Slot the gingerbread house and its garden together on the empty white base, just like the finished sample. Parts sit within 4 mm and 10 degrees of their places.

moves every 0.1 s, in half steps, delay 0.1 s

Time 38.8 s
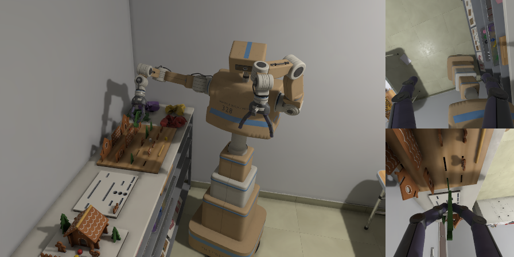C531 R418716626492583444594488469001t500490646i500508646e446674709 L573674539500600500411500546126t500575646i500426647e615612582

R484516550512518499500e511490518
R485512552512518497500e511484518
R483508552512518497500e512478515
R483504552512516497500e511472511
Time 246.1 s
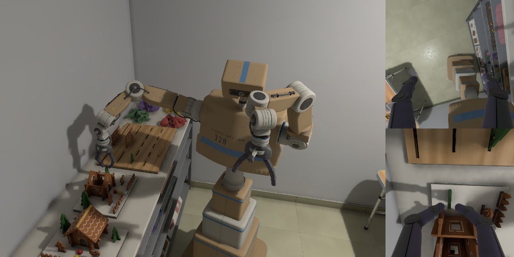C531 R385752565498600500598502482020t500482646i500518646e426655596 L557674458500600500411500546126t500575646i500426647e598613501

R546458542517500495500
R565474559521498494500
R575488571525498493500
R578498575525500493500
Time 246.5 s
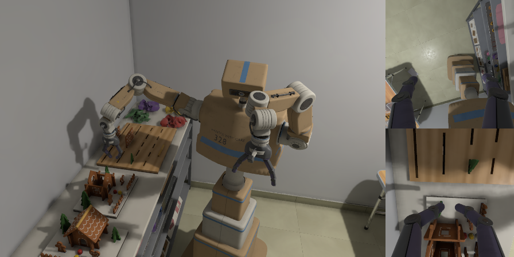C531 R396743576501599514599501483020t500482646i500518646e429648601 L557674458500600500411500546126t500575646i500426647e598613501

R572506568523500494500e507488511
R564510562523500494500e506488500
R547512543517500495500
R530516527512500497500
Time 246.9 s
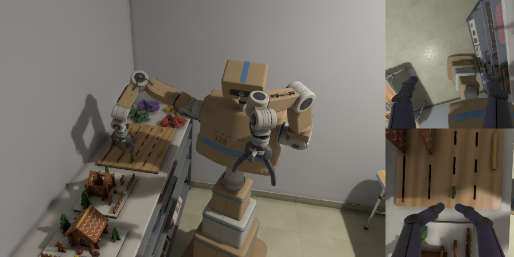C531 R410745590504595530599501484020t500482646i500518646e431645606 L557674458500600500411500546126t500575646i500426647e598613501

R516510514
hold
hold
hold
R502518499
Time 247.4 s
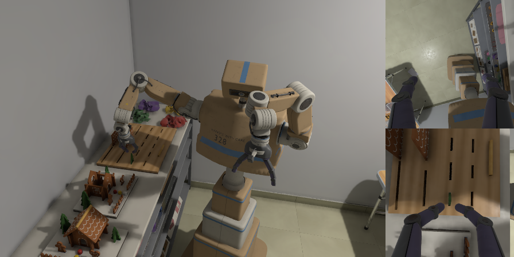C531 R413747593505594533599500484020t500482646i500518646e430647606 L557674458500600500411500546126t500575646i500426647e598613501

R502542499
R502554501502500499500
R504558499
R504552501
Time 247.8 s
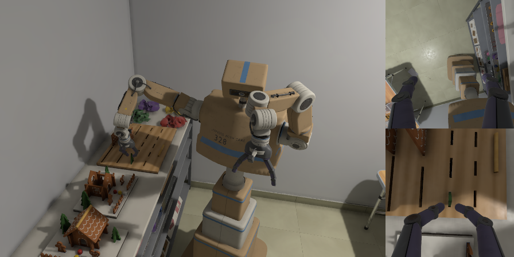C531 R412755592506594534599500484020t500482646i500518646e428651602 L557674458500600500411500546126t500575646i500426647e598613501

R502538501
R504518501
R504504501
hold
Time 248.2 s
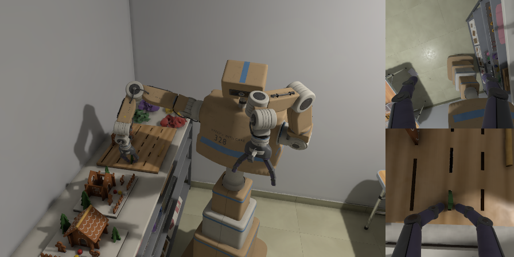C531 R413764592506594535599500484020t500482646i500518646e426657599 L557674458500600500411500546126t500575646i500426647e598613501

hold
Rt500505500i500496500
hold
Rt500505500i500496500
Rt500505500i500496500
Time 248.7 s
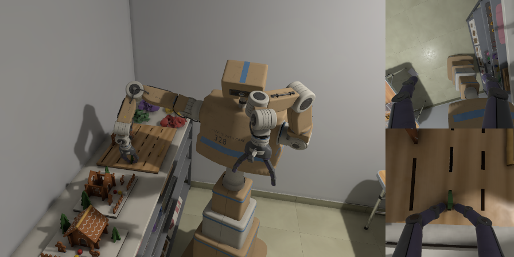C531 R413765592506594534599500484014t500485646i500516646e426657599 L557674458500600500411500546126t500575646i500426647e598613501

Rt500505500i500496500
Rt500505500i500496500
Rt500505500i500495500
Rt500501499i500499499
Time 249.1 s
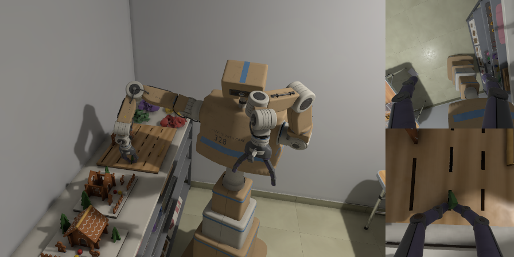C531 R413765592506594534599500484005t500490646i500512647e426657599 L557674458500600500411500546126t500575646i500426647e598613501

Rt500505497i500492496
R502496501t500510495i500485493
R502494501t500513494i500481491
R502478501i500483492
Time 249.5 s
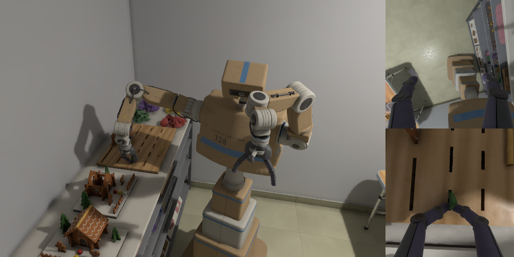C531 R413765592506594534599500484002t500492646i500511646e426657599 L557674458500600500411500546126t500575646i500426647e598613501

R502464501500496500500i500483492
R501462498500486500500
R498466494500474500500
R494468491502468499500
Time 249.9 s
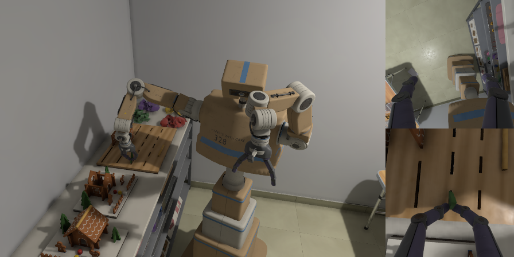C531 R412759592504594534599500489001t500492645i500510646e427653601 L557674458500600500411500546126t500575646i500426647e598613501

R490468486502464499500
R487472481502464499500
R487476481500464500500
R486478479500464500500
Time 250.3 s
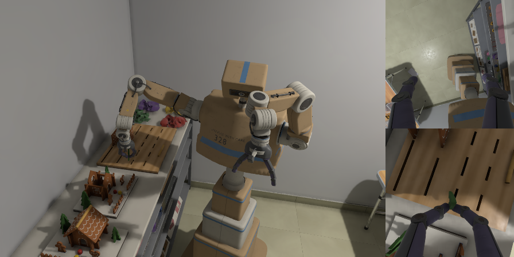C531 R409753589495594535599500515001t500492645i500510646e429648598 L557674458500600500411500546126t500575646i500426647e598613501

R484480477501462502500
R482482478502462501500
R482482478502464499500
R481482476500464500500
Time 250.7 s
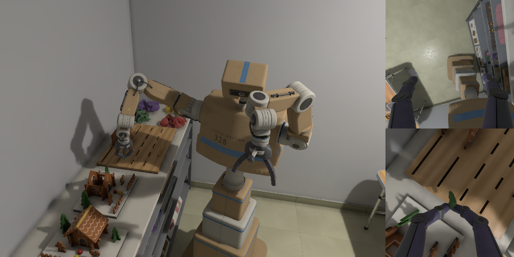C531 R405749583485593533591499542001t500492645i500510646e430644595 L557674458500600500411500546126t500575646i500426647e598613501

R481482476500464500500
R484484477500464500500
R481486476500462500500
R482486478500464500500
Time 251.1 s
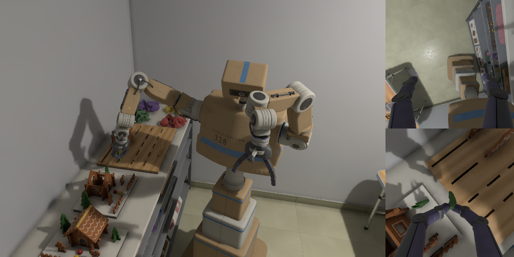C531 R400746578477593528575499566001t500492645i500510646e432642593 L557674458500600500411500546126t500575646i500426647e598613501

R481486476501464502500
R481486476501464502500
R481488476500462500500
R479488477500462500500
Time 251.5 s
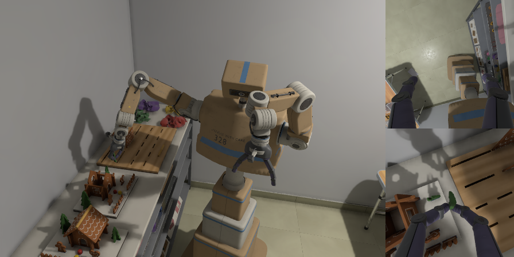C531 R395744572470593521554498584001t500492645i500510646e433640592 L557674458500600500411500546126t500575646i500426647e598613501

R479490477500464500500
R482494478500468500500
R485498481500472500500
R491500488501478502500
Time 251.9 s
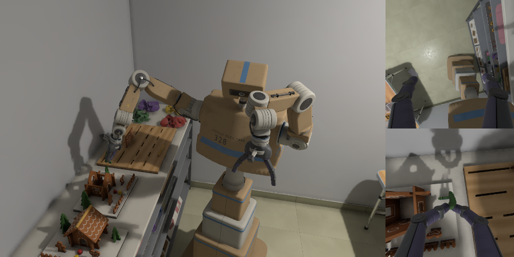C531 R390743566466593513530497595001t500492645i500510646e433639592 L557674458500600500411500546126t500575646i500426647e598613501

R498504494499484502500
R502502499498492501500
hold
hold
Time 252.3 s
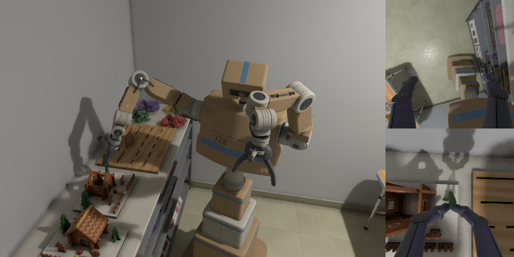C531 R388744564464593509517497598001t500492645i500510646e433640593 L557674458500600500411500546126t500575646i500426647e598613501

R504496501500500500500
hold
R502496501
R502498501502500499500
R504502499504500499500
R504510499504500501500
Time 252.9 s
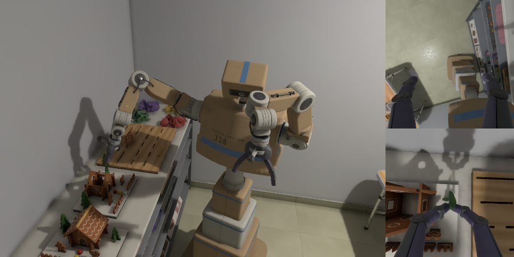C531 R388744564465593509517497598001t500492645i500510646e433640593 L557674458500600500411500546126t500575646i500426647e598613501

R502522499
R502528501
R503532503
R504528501500500500500
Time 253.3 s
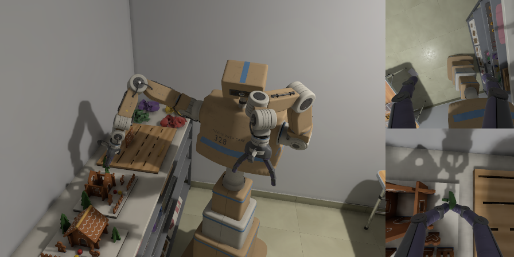C531 R388750564465593511517495598001t500492645i500510646e431643589 L557674458500600500411500546126t500575646i500426647e598613501

R504520501
R504514501
R502512501
R502516501
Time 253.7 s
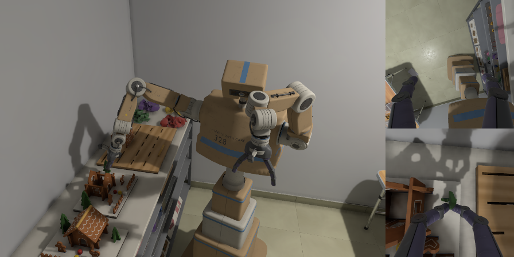C531 R389755564465593511517494598001t500492645i500510646e430647587 L557674458500600500411500546126t500575646i500426647e598613501

R502522501
R502524501
R502522501
R504514501
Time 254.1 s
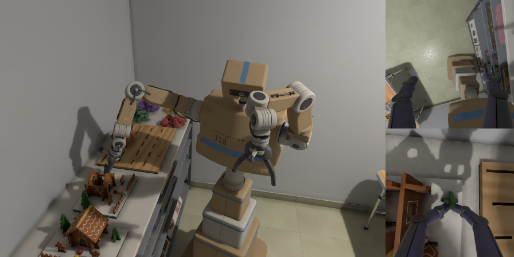C531 R388761564465593511517494598001t500492645i500510646e429650585 L557674458500600500411500546126t500575646i500426647e598613501

hold
hold
hold
hold
